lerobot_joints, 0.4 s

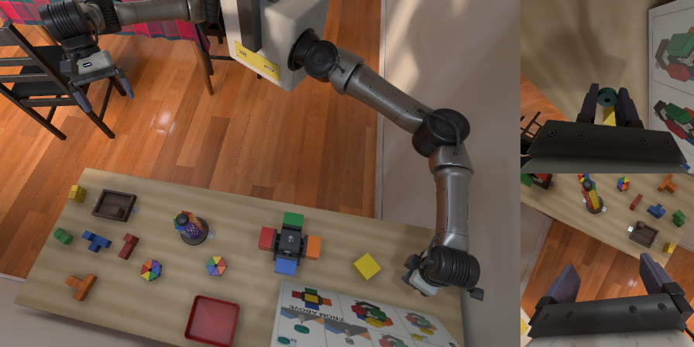R joints 100 27 -64 89 -83 89 1, 560 -59 348, 26 46 -85, 90 -43 4, 94. L joints 49 91 -51 65 -89 88 67, 350 776 72, 0 0 -100, 100 3 0, 28. Torso joints 194. Base. Camera 647 544 864, -30 -32 -90, -65 75 -5
{"right_j1.pos": 100.3, "right_j2.pos": 27.5, "right_j3.pos": -64.3, "right_j4.pos": 89.3, "right_j5.pos": -83.1, "right_j6.pos": 88.8, "right_j7.pos": 0.8, "right_grip.pos": 100, "left_j1.pos": 48.6, "left_j2.pos": 90.5, "left_j3.pos": -50.6, "left_j4.pos": 65.4, "left_j5.pos": -89.0, "left_j6.pos": 88.2, "left_j7.pos": 66.5, "left_grip.pos": 30, "t1.pos": 194.3, "forward.pos": 0.0, "left.pos": 0.0, "turn_left.pos": 0.0}

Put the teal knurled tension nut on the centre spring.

{"right_j1.pos": 100.3, "right_j2.pos": 27.4, "right_j3.pos": -64.3, "right_j4.pos": 89.3, "right_j5.pos": -83.1, "right_j6.pos": 88.8, "right_j7.pos": 0.8, "right_grip.pos": 100, "left_j1.pos": 55.6, "left_j2.pos": 88.4, "left_j3.pos": -42.1, "left_j4.pos": 75.2, "left_j5.pos": -94.2, "left_j6.pos": 102.6, "left_j7.pos": 85.8, "left_grip.pos": 19, "t1.pos": 194.3, "forward.pos": -0.1, "left.pos": 0.2, "turn_left.pos": 0.0}
